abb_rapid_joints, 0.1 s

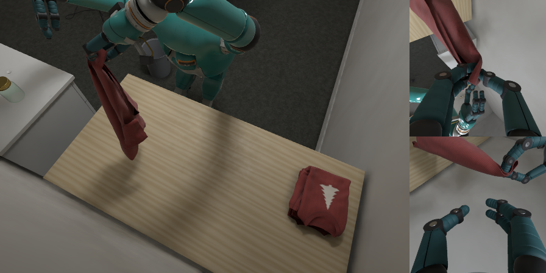R joints 150 59 -50 68 96 -84 -17, 585 -71 572, 63 58 -52, -1 67 74, 29, tips 0 -24 145, 12 22 147, -12 22 147. L joints 164 55 -84 45 -46 83 26, 599 64 556, 40 -69 -61, 84 -1 55, 0, tips 0 5 143, 12 -7 145, -12 -7 145. Torso joints 337. Base. Camera 847 457 950, -40 -19 -90, -44 90 1
T_ROB_R: MoveAbsJ [150.4,58.5,-50.1,68.2,95.7,-84.4,-17.4], vmax, fine, tool0;
T_ROB_R: g_MoveTo 29.1;
T_ROB_R: Set_thumb [0.0,-23.9,145.3];
T_ROB_R: Set_index [11.5,22.2,146.6];
T_ROB_R: Set_middle [-11.5,22.3,146.7];
T_ROB_L: MoveAbsJ [163.6,54.6,-84.4,44.7,-46.0,82.7,25.6], vmax, fine, tool0;
T_ROB_L: g_MoveTo 0.0;
T_ROB_L: Set_thumb [0.0,5.4,143.0];
T_ROB_L: Set_index [11.5,-7.4,145.5];
T_ROB_L: Set_middle [-11.5,-7.0,144.9];
Set_torso [336.8];
Set_base [0.0,0.0,0.0];

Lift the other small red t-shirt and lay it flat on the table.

T_ROB_R: MoveAbsJ [151.7,60.7,-49.2,68.3,97.1,-87.0,-18.1], vmax, fine, tool0;
T_ROB_R: g_MoveTo 34.0;
T_ROB_R: Set_thumb [0.0,-26.0,145.3];
T_ROB_R: Set_index [11.5,25.2,146.6];
T_ROB_R: Set_middle [-11.5,25.2,146.7];
T_ROB_L: MoveAbsJ [164.6,55.2,-81.6,47.2,-54.0,83.7,27.7], vmax, fine, tool0;
T_ROB_L: Set_thumb [0.0,-1.6,139.7];
T_ROB_L: Set_index [11.5,-0.7,143.1];
T_ROB_L: Set_middle [-11.5,0.0,142.9];
